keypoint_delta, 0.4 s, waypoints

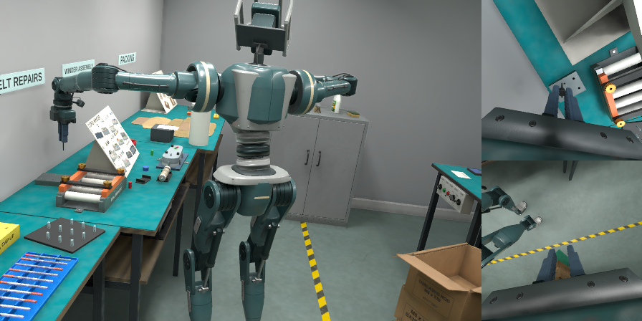R 220 399 1980, 0 100 0, 9 0 100, 22. L -643 483 1567, -1 100 0, 76 0 -65, 12. Base. Camera 644, 4 30 95, 99 -12 0

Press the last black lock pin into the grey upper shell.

R499500500 L536389589497500504503500496 B500500500
